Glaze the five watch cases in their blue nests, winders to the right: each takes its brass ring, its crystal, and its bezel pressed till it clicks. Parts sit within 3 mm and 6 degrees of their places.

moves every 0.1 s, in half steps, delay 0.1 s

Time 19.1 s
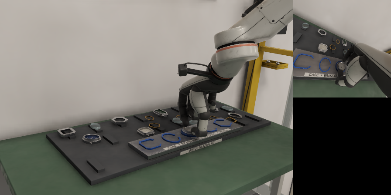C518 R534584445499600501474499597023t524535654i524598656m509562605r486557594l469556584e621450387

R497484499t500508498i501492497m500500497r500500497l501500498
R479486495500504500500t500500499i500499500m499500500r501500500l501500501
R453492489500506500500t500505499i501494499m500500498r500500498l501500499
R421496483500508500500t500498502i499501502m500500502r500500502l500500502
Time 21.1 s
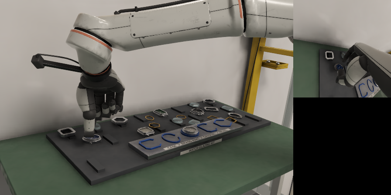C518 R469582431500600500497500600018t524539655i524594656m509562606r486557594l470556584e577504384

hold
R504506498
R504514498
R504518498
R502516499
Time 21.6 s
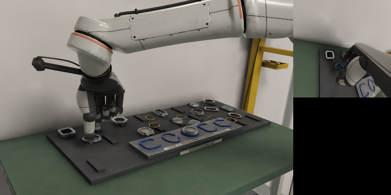C518 R469584430499600500497500600018t524539655i524594656m509562606r486557594l470556584e577505384

R502512499
R502506499
R504500498
hold
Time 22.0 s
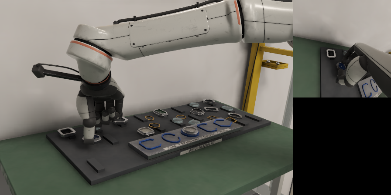C518 R468587430499600500497500600018t524539655i524594656m509562606r486557594l470556584e577506384

hold
hold
Rt500503500i500497500
Rt500506500i500495500
hold
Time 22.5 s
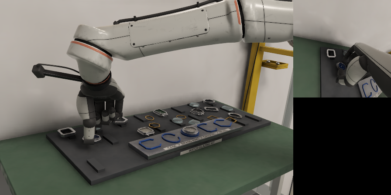C518 R468587430499600500497500600016t524540655i524593656m509562606r486557594l470556584e577506384

Ri501495500
Ri501495500
Rt500497500i500499500
Rt501504497i501494497m500500498r500500498l501500498
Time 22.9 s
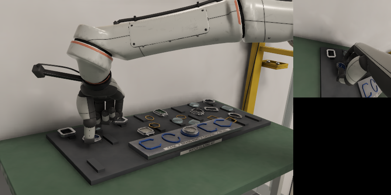C518 R468587430499600500497500600010t524544655i525589657m509562605r486557594l470556584e577506384

Rt502511495i502489494m500499495r500500496l501500496
Rt502516493i503484492r500500496
Rm500500495r500500496l501501496
Rt502518493i503482492m500500495r500500496l501501496
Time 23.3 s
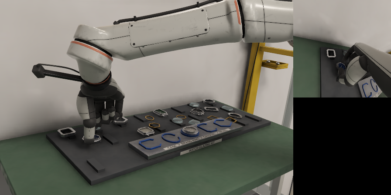C518 R468587430499600500497500600010t524543654i525588656m509561601r486557590l470556581e577506384

Rr500500496
Rm500500496r500501496l500501497
R502496499t502519492m500500496r500501496l500501497
R504486500
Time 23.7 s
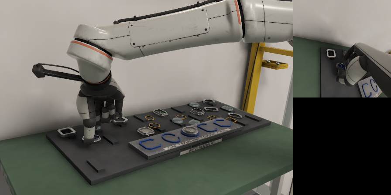C518 R468587430499600500497500600010t524543655i525588657m509561595r486557585l470557576e577506384

R506472499500498500500m500501496r499501496l500501497
R513464500500488500500
R522464502500478500500
R529468503501470502500m500502498r500502499l500501499
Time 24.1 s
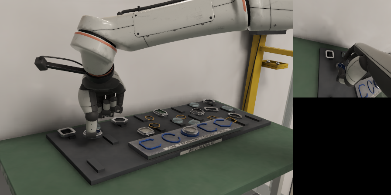C518 R470582430500600500491500600011t524543655i525588657m509562591r486558581l469559573e579500384

R535480502501462502500
R539492502500456500500
R542496502498452501500r499502499
R548496501498444501500
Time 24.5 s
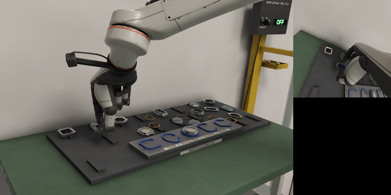C518 R477579431500600501462499592011t524543655i525588657m509564589r486560580l469560572e589479385

R558498503498434501500
R558498503498436501500
R547496502498448501500
R535496502498458501500
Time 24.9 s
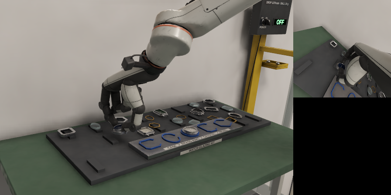C518 R488579432500600500425500566011t524543655i525588657m509564589r485561580l469560572e602464389

R528498501498466501500
R526498502498470501500
R525498500498472501500
R524496503498474501500
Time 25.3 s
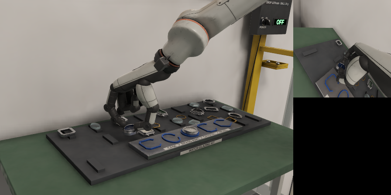C518 R493579432500600501411499545011t524543655i525588657m509564589r485561580l469560572e608460392

R522496502497476499500
R522498502497476499500
R521498500498474501500
R521498500498474501500
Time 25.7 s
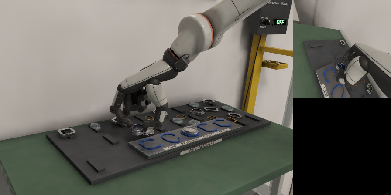C518 R498579432500600500404500527011t524543655i525588657m509564589r485561580l469560572e611458394

R522498499498472501500
R527498499497468499500
R530496500497464499500
R530496502498462501500
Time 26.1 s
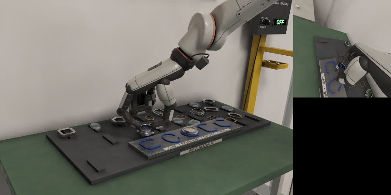C518 R503579432500600500400500505011t524543655i525588657m509564589r485561580l469560572e614457397

R532498501498458501500
R544498502497444499500
R556498502497430499500
R553500501497436499500
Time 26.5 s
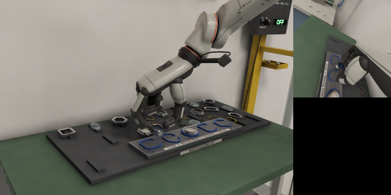C518 R512579433499600501405500468011t524543655i525588657m509564589r485561580l469560572e616458401

R543502500497448499500
R527504499496468497500
R512506501496486497500
R504504500
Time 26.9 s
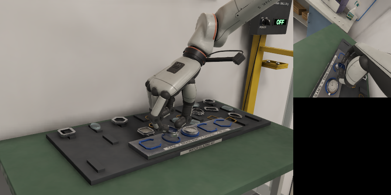C518 R519580433499600501420499439011t524543655i525588657m509564589r485561580l469560572e615460406

hold
hold
hold
R504504498500502500500
R504510498500504500500
